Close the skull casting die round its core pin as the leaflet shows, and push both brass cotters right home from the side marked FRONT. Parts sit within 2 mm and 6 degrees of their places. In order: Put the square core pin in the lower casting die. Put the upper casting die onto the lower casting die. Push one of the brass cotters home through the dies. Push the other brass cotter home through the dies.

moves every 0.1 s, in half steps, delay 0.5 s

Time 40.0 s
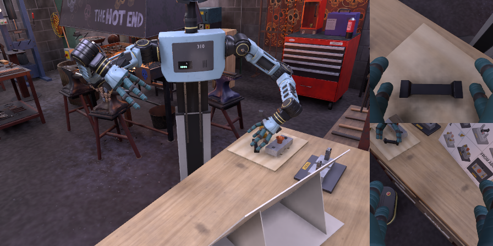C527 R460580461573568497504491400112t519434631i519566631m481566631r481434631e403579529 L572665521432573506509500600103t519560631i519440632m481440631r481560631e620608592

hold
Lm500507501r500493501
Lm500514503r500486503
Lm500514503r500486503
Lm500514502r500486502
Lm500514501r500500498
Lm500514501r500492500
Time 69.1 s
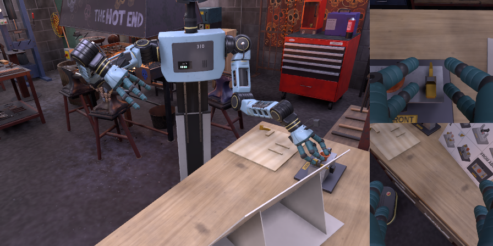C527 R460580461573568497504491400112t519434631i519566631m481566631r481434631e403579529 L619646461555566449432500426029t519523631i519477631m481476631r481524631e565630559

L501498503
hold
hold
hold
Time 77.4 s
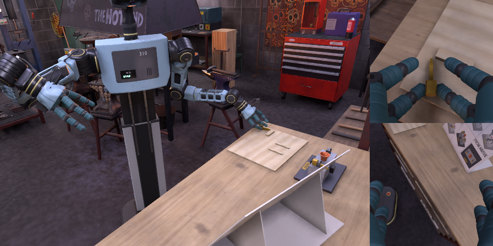C527 R424580429572568515527491404112t519434631i519566631m481566631r481434631e352579480 L595665563571565471463500407029t519523631i519477631m481487629r481512629e485629606

L557466378500522500500
L555470378498524499500
L556472376498526499500e603488446
L556474376498528499500
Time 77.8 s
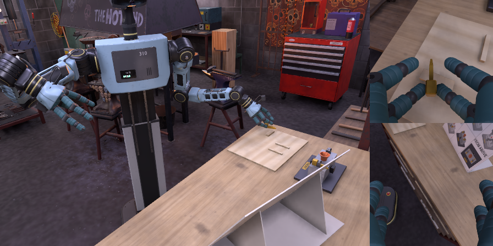C527 R424580429572568515527491404112t519434631i519566631m481566631r481434631e352579480 L602658549570565469459500409029t519523631i519477631m481487629r481512629e495632599

L558476377500528500500
L558480377500526500500
L558484377500522500500
L553488383498516499500
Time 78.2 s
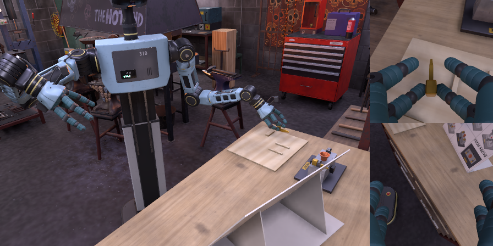C527 R424580429572568515527491404112t519434631i519566631m481566631r481434631e352579480 L610654531566565462450500413029t519523631i519477631m481487629r481512629e511633590

L548492394498510499500
L538502416498506499500
L528508440
L513510467
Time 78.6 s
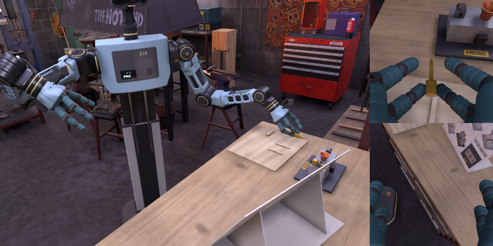C527 R424580429572568515527491404112t519434631i519566631m481566631r481434631e352579480 L619651510560565453438500421029t519523631i519477631m481487629r481512629e527628579

hold
hold
hold
hold
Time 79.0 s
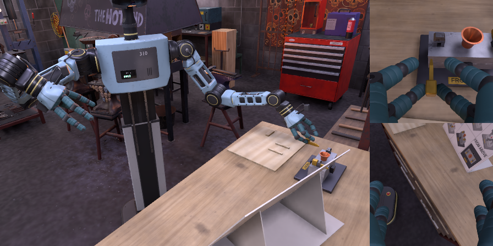C527 R424580429572568515527491404112t519434631i519566631m481566631r481434631e351579480 L627650494557565450434500425029t519523631i519477631m481487629r481512629e535622566

hold
hold
L501500498
L502500494498500499500
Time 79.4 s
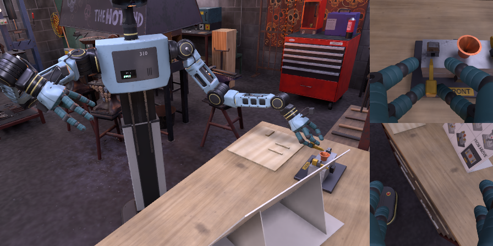C527 R424580429572568515527491404112t519434631i519566631m481566631r481434631e351579480 L628651491557565449433500425029t519523631i519477631m481487629r481512629e535621565

L506500490
L510498487
L514498486
L517500485
L520500482
L523500481
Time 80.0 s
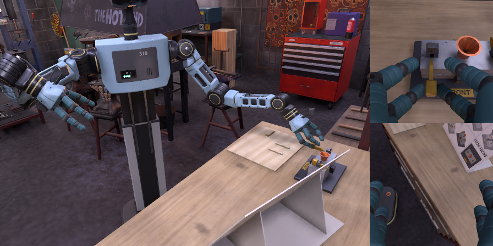C527 R424580429572568515527491404112t519434631i519566631m481566631r481434631e351579480 L629652489557564449433499425029t519523631i519477631m481487629r481512629e536621564

L523500479
L523500481
L520500482
L516498487
